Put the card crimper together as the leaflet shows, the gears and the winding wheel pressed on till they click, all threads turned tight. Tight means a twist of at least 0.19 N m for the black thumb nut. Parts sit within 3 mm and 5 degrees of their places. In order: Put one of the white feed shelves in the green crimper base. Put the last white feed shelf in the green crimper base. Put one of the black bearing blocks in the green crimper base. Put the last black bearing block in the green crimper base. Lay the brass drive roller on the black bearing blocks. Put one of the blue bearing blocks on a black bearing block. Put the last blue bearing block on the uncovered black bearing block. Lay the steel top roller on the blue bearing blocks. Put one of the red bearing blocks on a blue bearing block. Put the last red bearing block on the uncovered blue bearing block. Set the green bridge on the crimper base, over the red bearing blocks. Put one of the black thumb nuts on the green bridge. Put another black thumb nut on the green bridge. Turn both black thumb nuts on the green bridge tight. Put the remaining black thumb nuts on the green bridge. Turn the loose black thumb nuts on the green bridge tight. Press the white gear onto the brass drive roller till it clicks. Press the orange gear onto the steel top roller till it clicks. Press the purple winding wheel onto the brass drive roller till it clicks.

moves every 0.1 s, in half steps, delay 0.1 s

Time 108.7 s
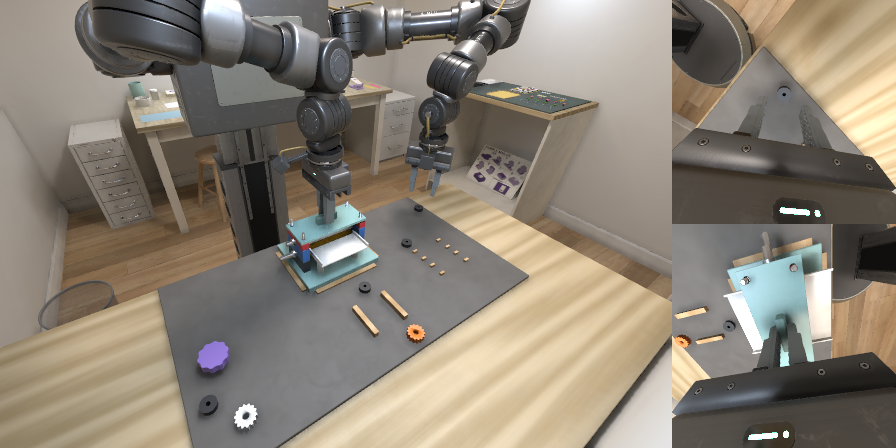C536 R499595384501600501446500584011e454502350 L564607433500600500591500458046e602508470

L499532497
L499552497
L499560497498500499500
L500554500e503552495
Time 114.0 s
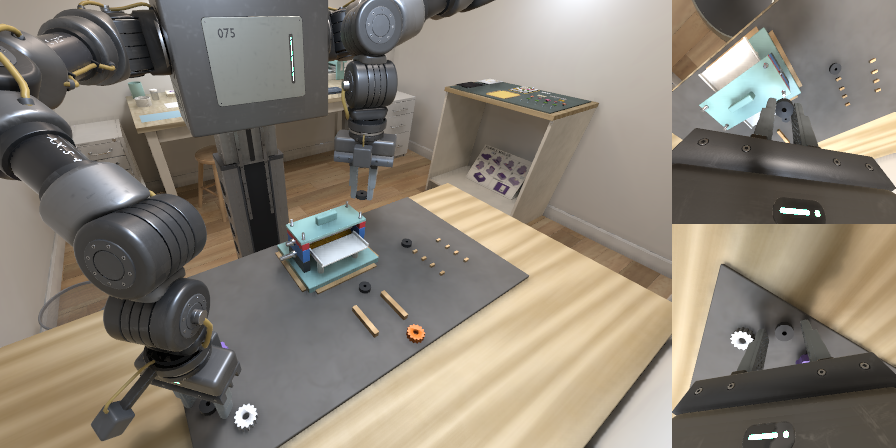C536 R458620301500600500403500524046e413519330 L518583388500600500598500479023e565489417

R500502500500500500460
R500500500500500500460
R500500500500500500460
R500498500500500500460
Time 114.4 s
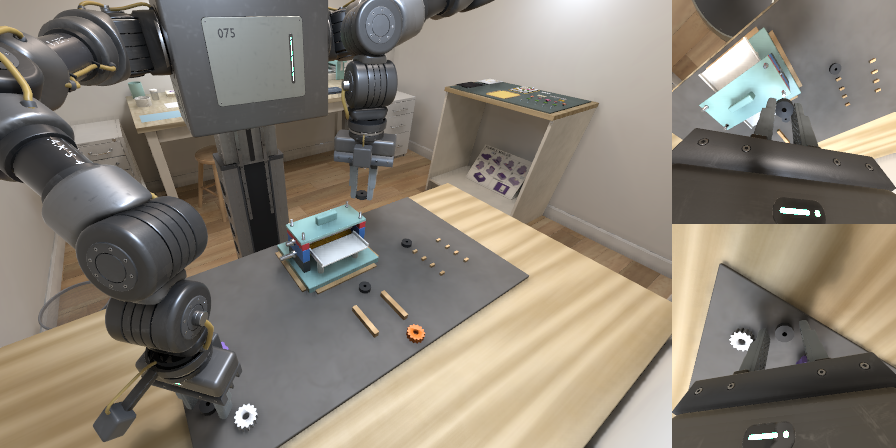C536 R459620301500600500403500524028e413519330 L518583388500600500598500479023e565489417

R500498500500500500472
hold
R500498500
R501486503
R504470511500494500500
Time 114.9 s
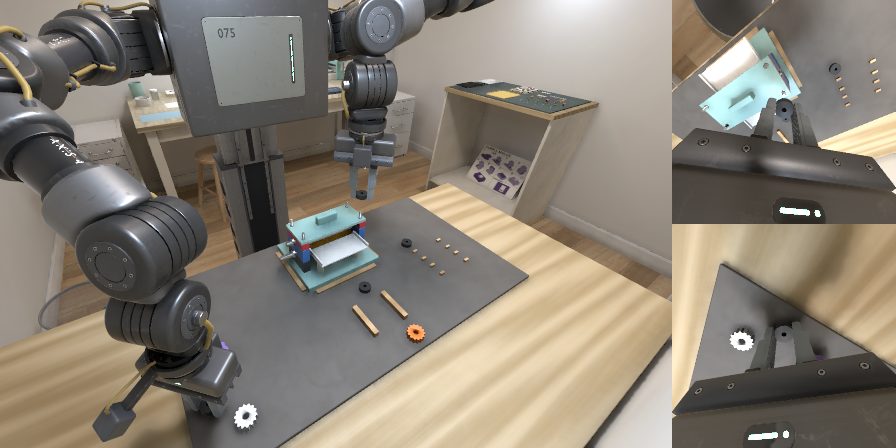C536 R459620301500600500403500524024e414519330 L518583388500600500598500479023e565489417

R510450534500478500500
R518440563500458500500
R524438586500440500500
R528442599500432500500e503436508
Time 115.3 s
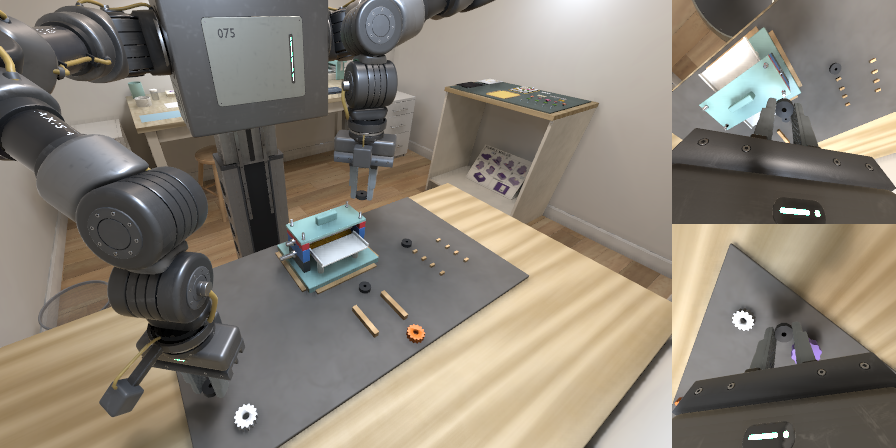C536 R460613307500600499401500511024e411513330 L518583388500600501598500479023e565489417

R530446605502428501500e512440511
R532448606502426501500
R532450606502426501500
R532450606502426501500
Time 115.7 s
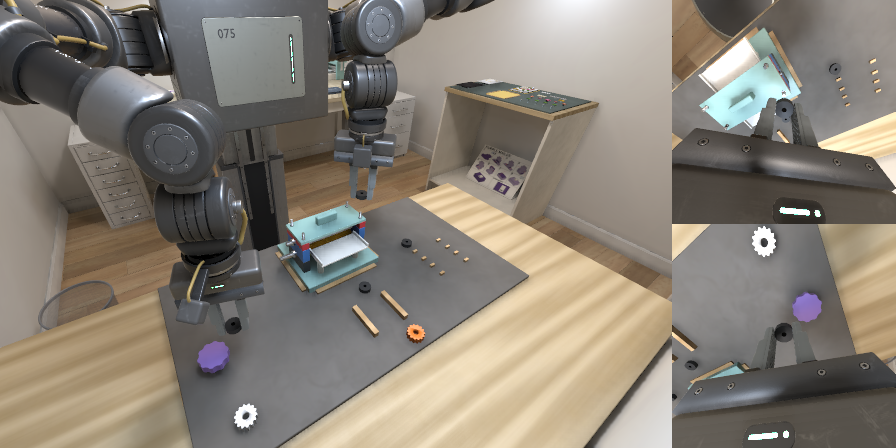C536 R465602325500600499406500467024e413502331 L518583388500600501598500479023e565489418

R532454606502426501500
R530458605502426501500
R531464607502424501500e554458527
R531468607502426501500
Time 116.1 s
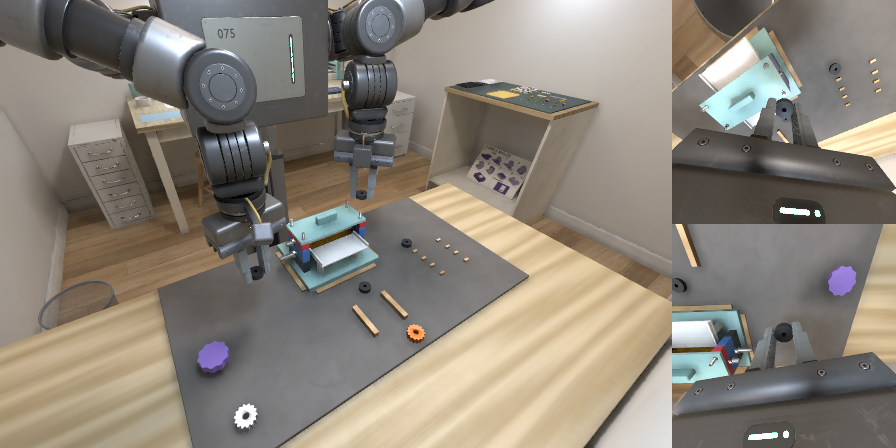C536 R471593345500600499432499427024e419493335 L518583388500600500598500479023e565489418

R532470606502426501500
R532472606500428500500 L500500500
R529474602500428500500
R528476595500434500500
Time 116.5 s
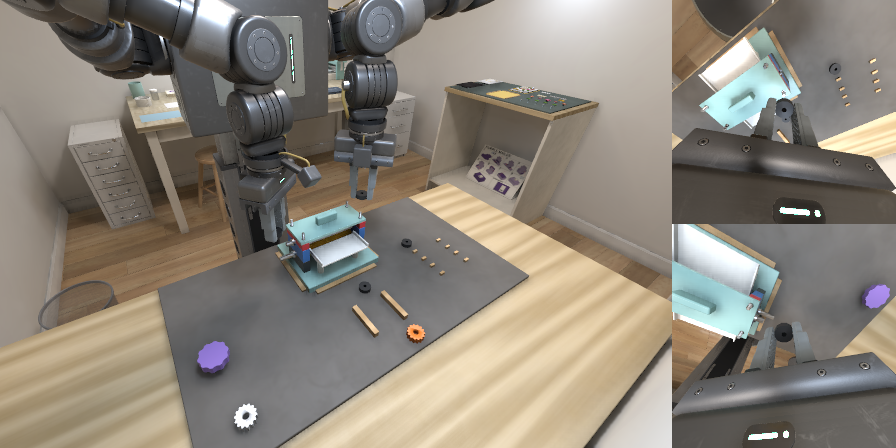C536 R478587367500600499480499402024e433485343 L518583388500600500598500479023e565489417

R521480573502448501500
R515486550502464501500
R507492526
R503498508500494500500e509490509
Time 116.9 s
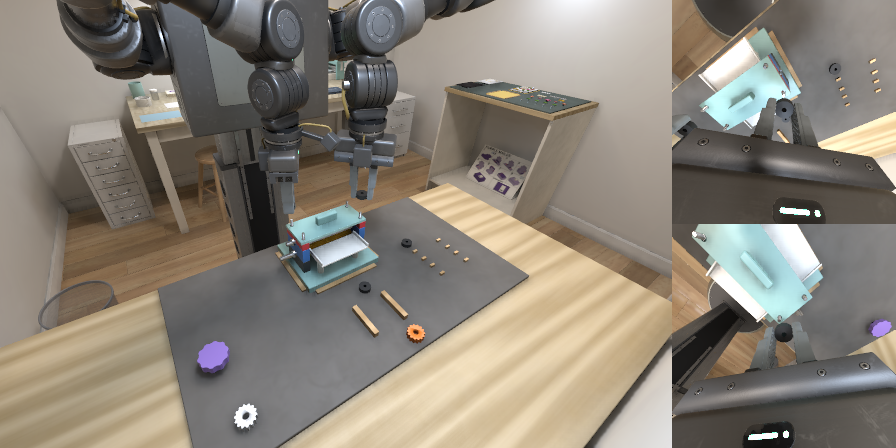C536 R481584380500600499510499401024e440483347 L518583388500600500598500479023e565489417

R500500500
hold
hold
R499510502 L500512500
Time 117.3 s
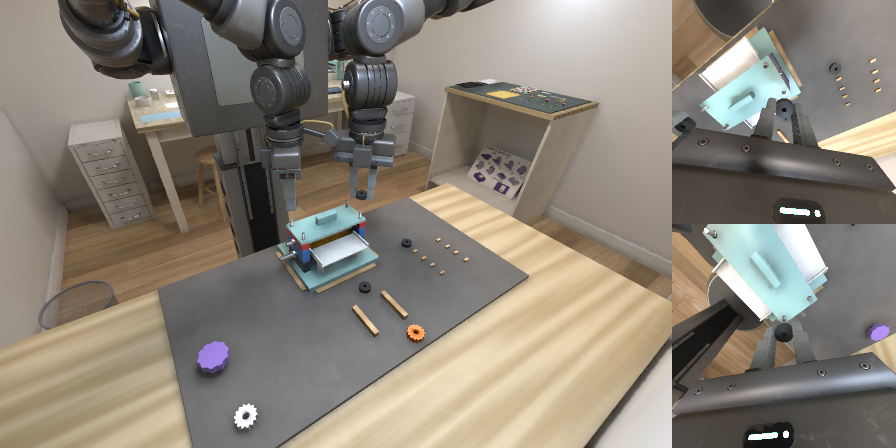C536 R482584381500600499513499401024e441481348 L518583388500600500598500479023e565489417

R497520501 L500526500497502501500
R498532499503500499500 L500536500
R501534498 L500536500
R500530500 L500528500
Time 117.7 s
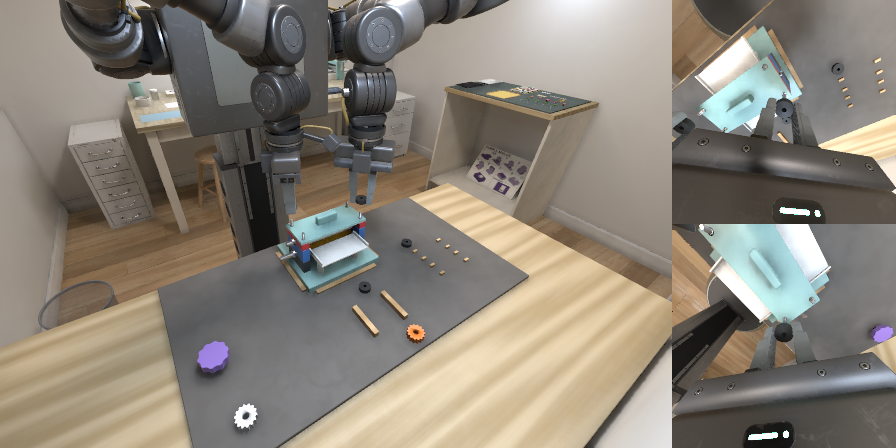C536 R481588381500600500513500401024e442486347 L518588388500600499597500478023e566493416

R499520502 L499520502
R499514502 L499512502
R499512502 L499512502
R500512500 L500514500
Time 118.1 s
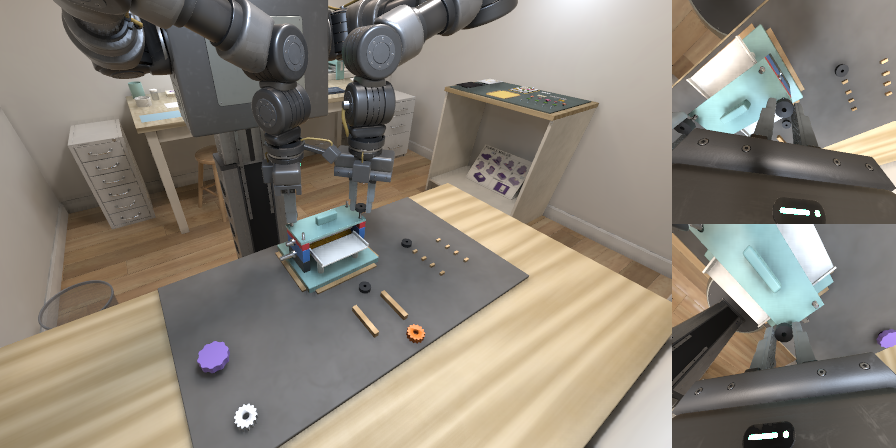C536 R481591381500600501513501401024e443488346 L518591388500600499597500478023e566495415

R500516500 L500516500
R500520500 L500516500
R500522500500500500500 L500514500
L500508500
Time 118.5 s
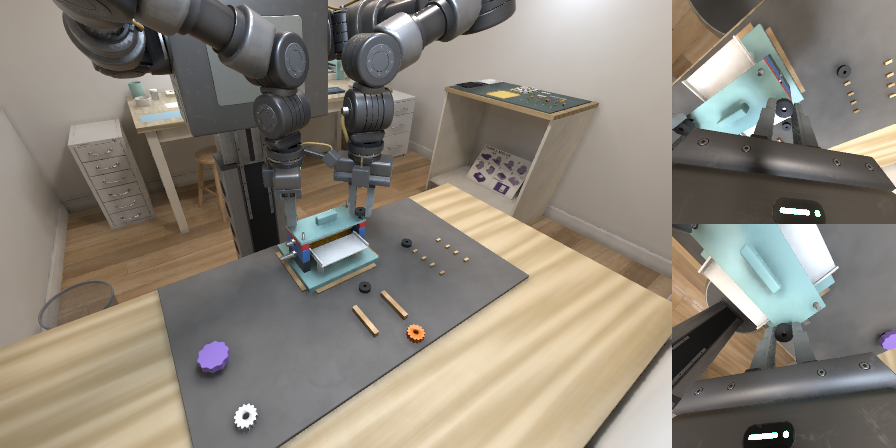C536 R481594381500600500513500401024e444491346 L518594388500600499597500478023e566498415

hold
hold
R502504501500550500500 L500506500500550500500e492492498
R502504501500600500500 L500506500500600500500
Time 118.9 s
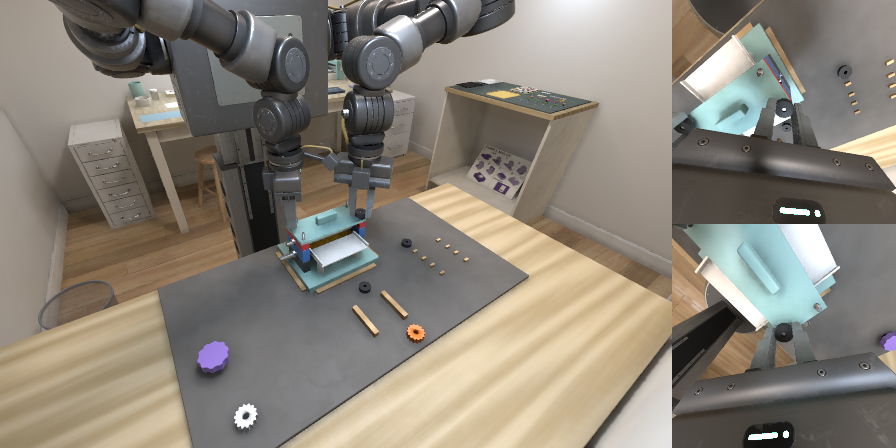C536 R481595381500600500512500401024e444491346 L518594388500600499597500477023e565497415

R502504501500634500500e500512496 L500506500500634500500
R502504501500638500500 L500506500501638498500
R502504501500640500500 L500506500501640498500
R501504503500642500500e498514495 L500506500500640500500e490486497
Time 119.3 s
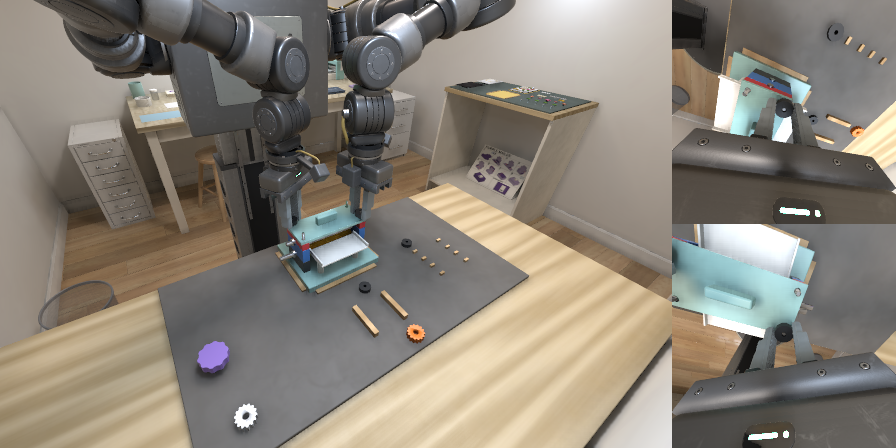C536 R481595381500600500445500417024e443493345 L518595388500600500559500419023e564495415

R501504503500642500500 L500506500500642500500
R501504503500640500500 L500506500500640500500
R501504503500640500500e498514495 L500506500498642499500e488486496
R501504503501640498500 L500504500498642499500
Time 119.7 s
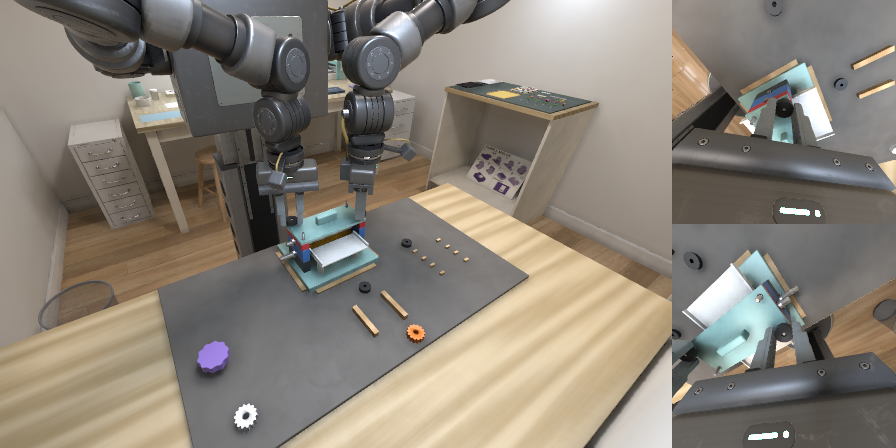C536 R481595381500600499400500492024e443495344 L518595388500600500474500403023e563492414

R501504503501640498500 L500504500498642499500
R502504501501642498500e496514494 L501504498500640500500e487484498
R502504501501642498500 L501504498500640500500
R502504501501626498510 L501504498498624499511
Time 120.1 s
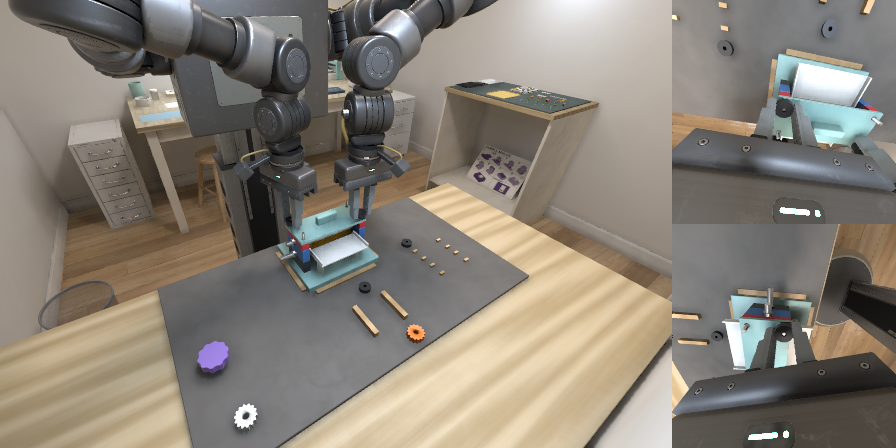C536 R481595381500600499431500572024e443497343 L518595388500600500408500460023e561489414

R502504501501540498500 L501504498498540499500
R502504501500448500500e502496501 L500504500500448500500
R502502501500382500500 L500502500500382500500
R502498501500364500500 L500500500500364500500e509512500
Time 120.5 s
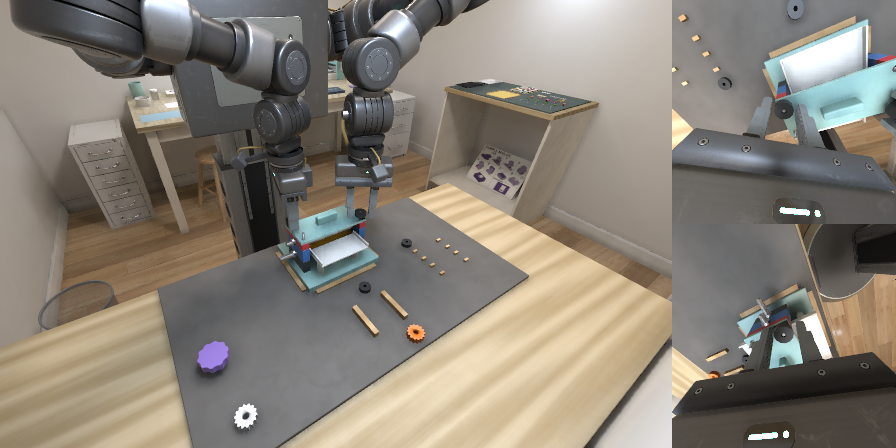C536 R481595381500600500460500592034e442499343 L518595388500600500400500493034e560489414

R499498502500362500500 L500500500500362500500
R498498499500362500500e502484505 L500500500500362500500
R498500499500360500500 L500500500500360500500
R500500500500360500500 L500500500500362500500e504512500
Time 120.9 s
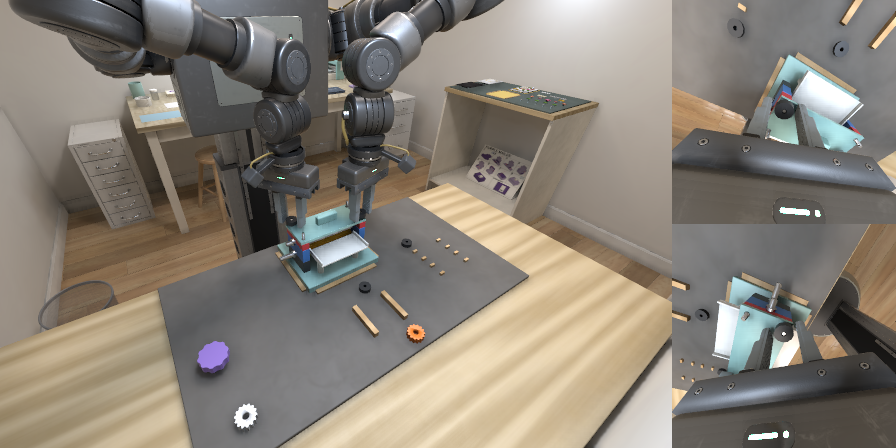C536 R481595381500600500404500527034e443497343 L518595388500600500442500419034e562492414

R500500500500360500500 L500500500500360500500
R500500500500360500500e504484506 L499500502500360500500
R500500500500362500500 L499500502500362500500
R500500500500362500500 L500500500500362500500
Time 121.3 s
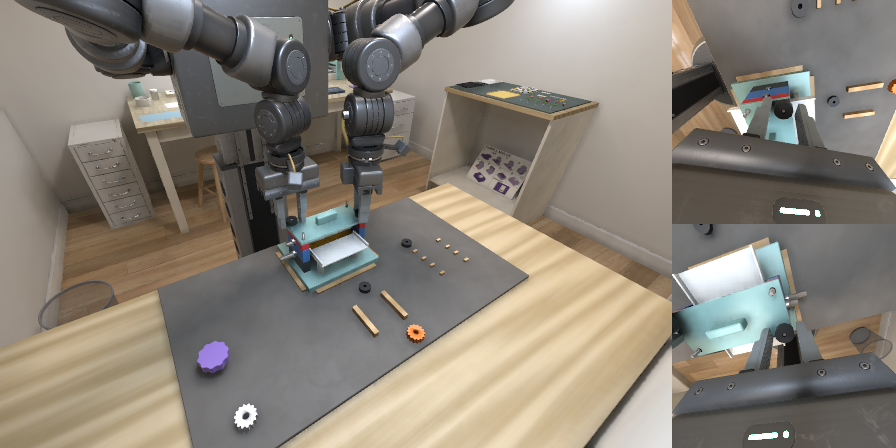C536 R481595381500600500426500433034e444493345 L518595388500600500538500408034e564495414

R501500503500360500500 L500500500500360500500e504514500
R500500500500376500466 L500500500500376500466
R500500500500460500500e501492503 L500500500500460500500
R498498499500554500500 L500500500500554500500
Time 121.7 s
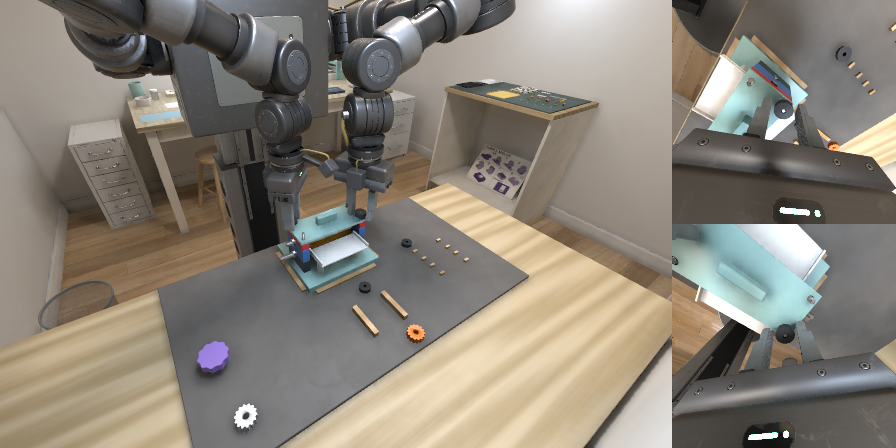C536 R481595381500600500500500400030e444492346 L518595388500600500594500465033e565497414

R499498502500620500500 L500500500500620500500
R499498502500638500500 L500500500500638500500e491482500
R499498502500642500500e495510493 L500500500500640500500
R501498503500640500500 L500500500500640500500
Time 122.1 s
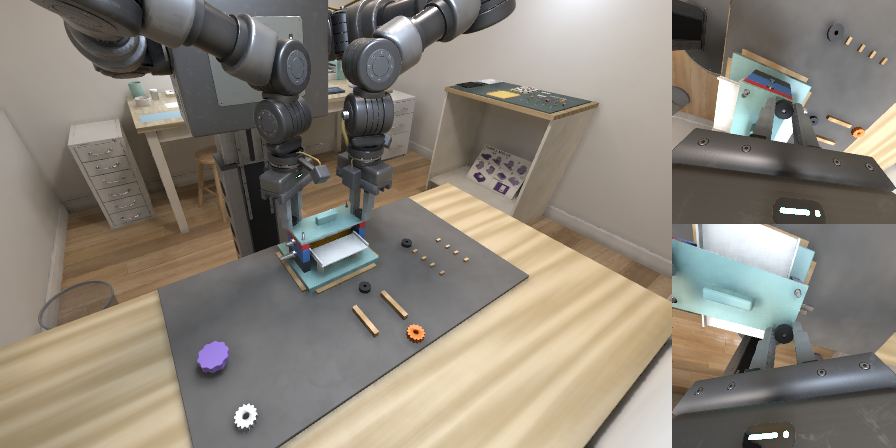C536 R481595380500600500444500417024e444493345 L518595388500600500559500419024e564496414

R501498503500638500500 L500500500500640500500
R501498503500640500500e497510496 L500500500500640500500e490486497
R501498503500640500500 L500500500500638500500
R501498503500640500500 L500500500500638500500e487480498
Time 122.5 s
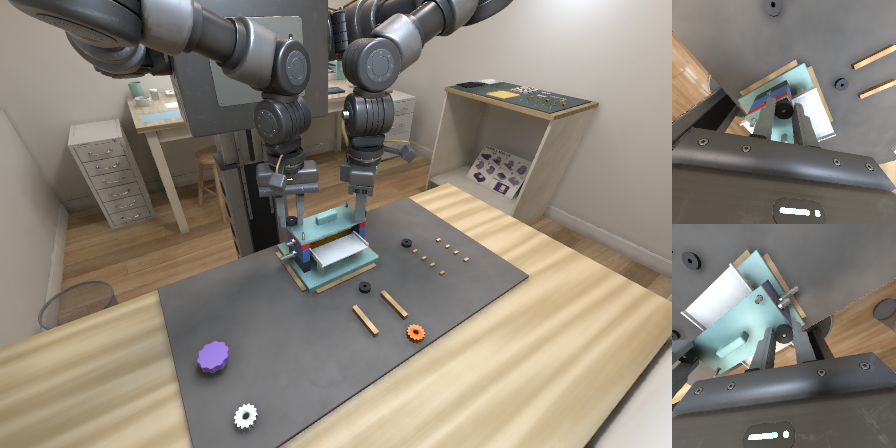C536 R481595380500600500400500492024e443496344 L518595388500600500473500404024e563493414

R501498503500640500500 L500500500500640500500
R503498504500640500500e499508497 L500500500498640499500
R503498504500640500500 L500498500498640499500
R503498504500632500500 L500498500500632500500e489484499
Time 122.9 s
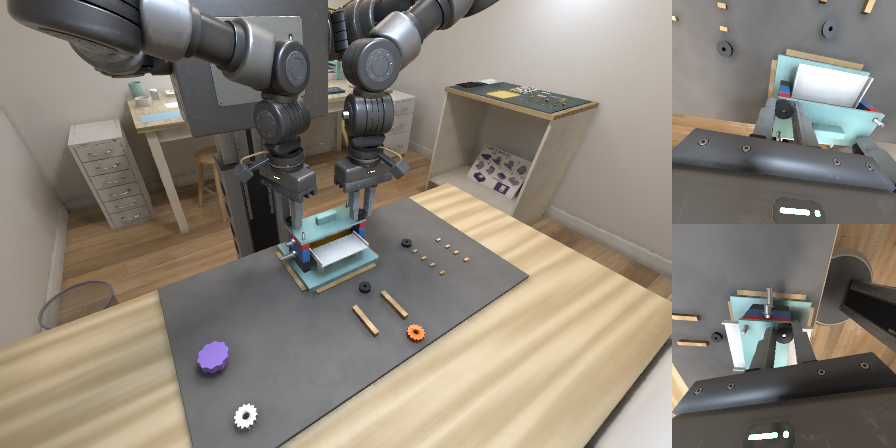C536 R481595380500600500431500573024e442498343 L518595388500600500408500461024e561490414

R504498502500590500500 L500498500500590500500
hold
hold
R504498502500502500500
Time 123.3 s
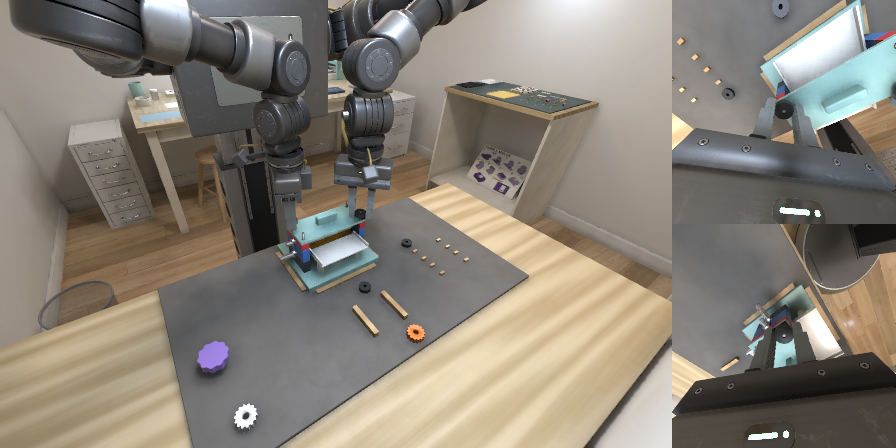C536 R481595381500600500487500599024e442499342 L518595388500600500402500522024e559488414

hold
hold
hold
R504498502498450499510 L500498500500450500510
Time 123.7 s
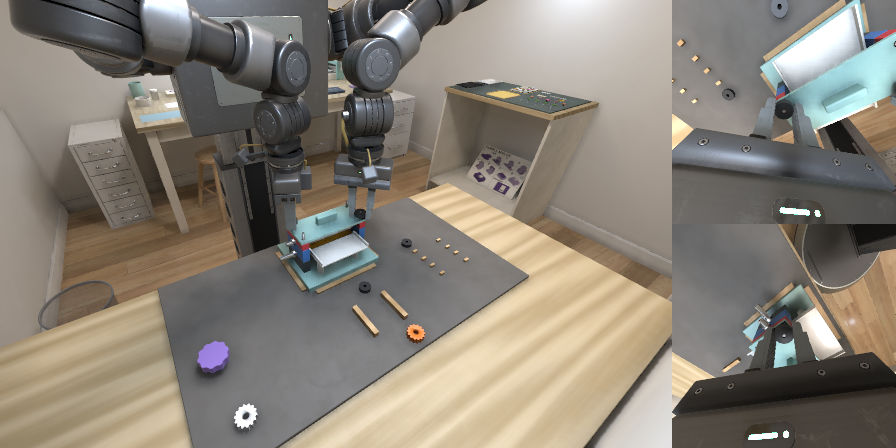C536 R481595381500600500488500599024e442500342 L518595388500600500402500522024e559488414

R504498502498400499509e504486506 L500498500500400500509e504508500
R502498501500364500500 L500498500500366500500
R500500500500360500500 L500500500500362500500
R498500499500360500500e502488505 L499500502500360500500e511516501
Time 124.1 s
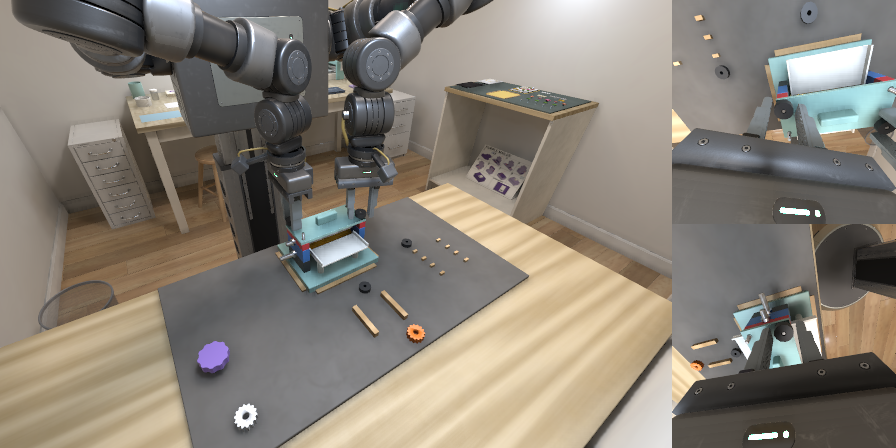C536 R482595381500600500433500574033e443498343 L518595388500600500407500462033e561490414

R498500499500360500500 L500500500500360500500
R500498500500362500500 L500500500500362500500
R501500503500362500500e502486505 L500500500500362500500e508518497
R500500500500362500500 L500500500500362500500
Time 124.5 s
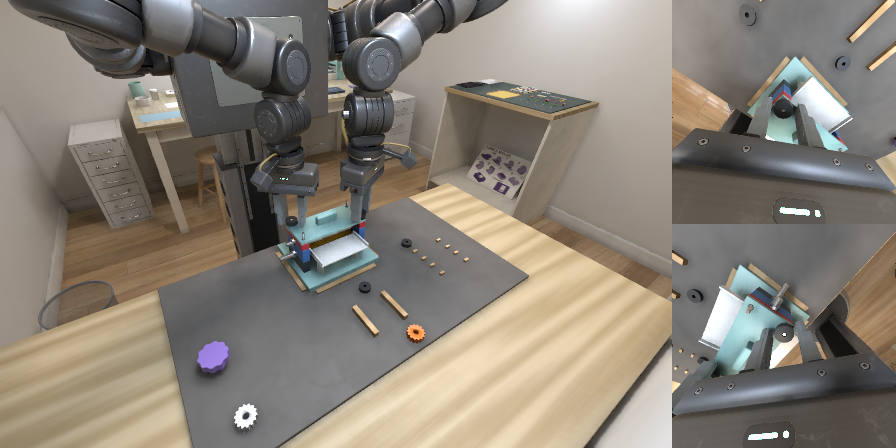C536 R481595381500600500400500504033e443496344 L518595388500600500462500408033e563493414

R498500499500360500500 L500500500500360500500e504510500
R500500500500362500500 L499502502500362500500
R500500500500360500500e504486506 L500500500500362500500
R500500500500360500500 L499500502502362501500
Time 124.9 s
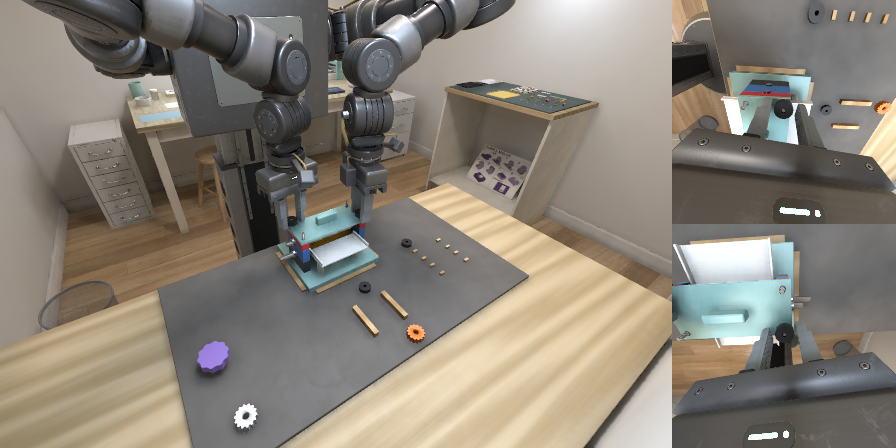C536 R481595381500600500434500425033e444494345 L518595388500600499548499412033e564495414

R500498500500376500467 L502500501500376500467
R500500500500462500500 L500500500500460500500e500502500
R500500500500554500500e500502500 L500500500500554500500
R500500500500620500500 L498498499500620500500
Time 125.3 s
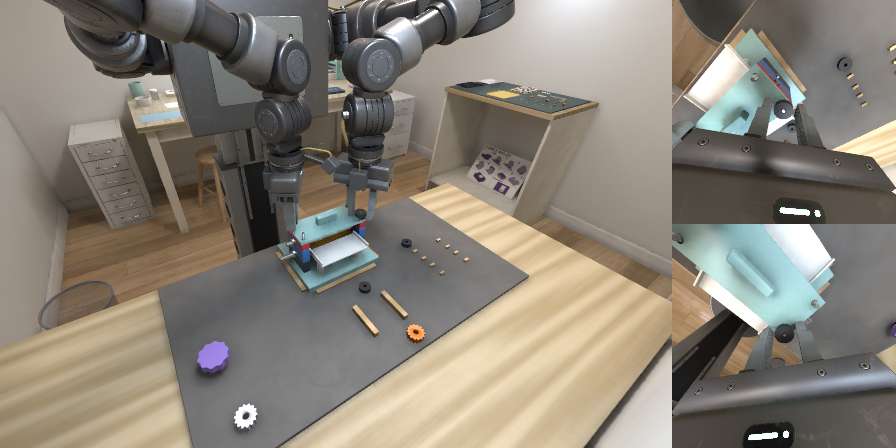C536 R481595381500600500499500400030e444492346 L518595388500600500594500465025e565498414

R499500502500640500500 L500498500500638500500
R499500502500642500500e495512493 L500498500500640500500e492484498
R499500502501642498500 L500498500500640500500
R500500504500642500500 L500498500500640500500e489478499
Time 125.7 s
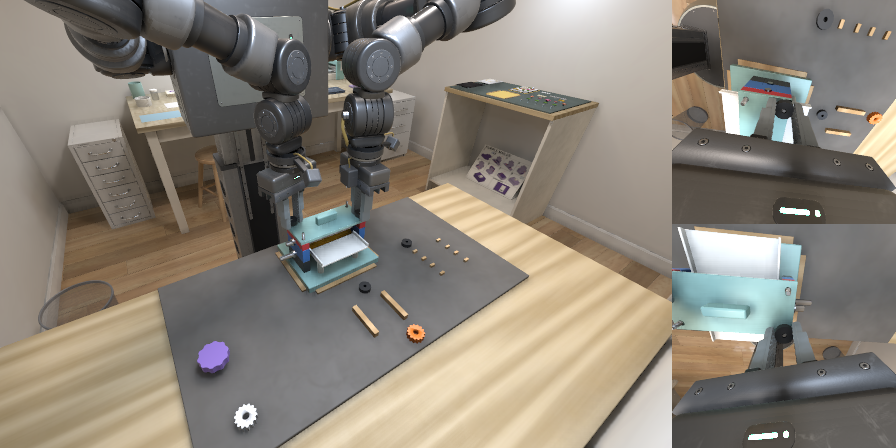C536 R481595380500600500428500431024e443494345 L518595388500600500540500408023e564495414

R500500504500642500500 L500498500500640500500
R500500504500640500500e498512495 L500498500500640500500
R500500504501642498500 L500498500500642500500
R503500504501640498500e497510496 L500498500500640500500e487480500
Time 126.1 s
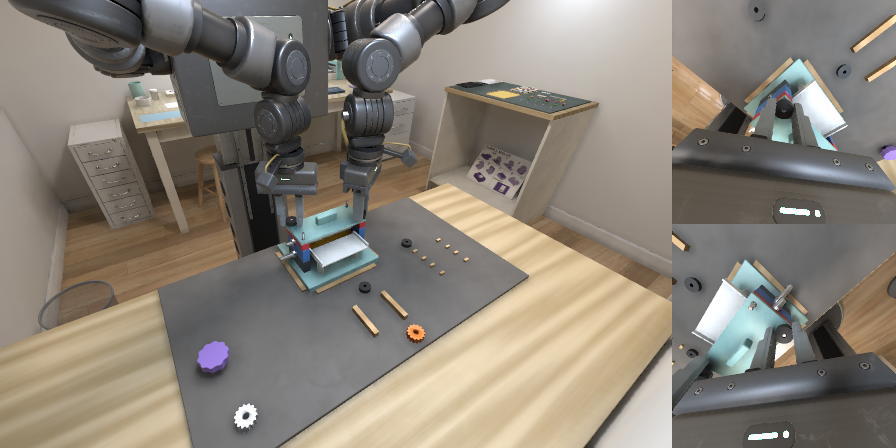C536 R481595380500600500401500514024e443496344 L518595388500600500452500412023e562492414

R503500504501642498500 L500498500500638500500
R503500504501640498500 L500498500498638499500
R503500504501626498510 L500498500498624499510e487482498
R504498502501542498500 L500498500500540500500
